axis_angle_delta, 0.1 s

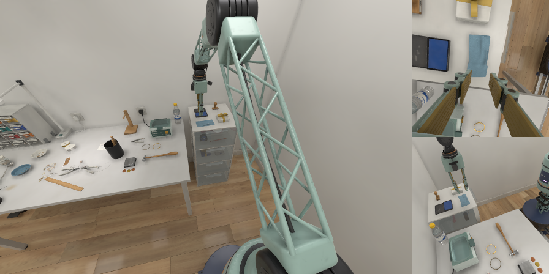R 971 63 270, -1 0 -100, -100 0 1, 44. Camera 62 194 829, 73 -14 -67, -19 -98 0

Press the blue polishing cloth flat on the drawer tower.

position: 0.5 -2.1 -3.6; rotation: -0.33 0.94 -0.02 1.0; gripper: 1.6
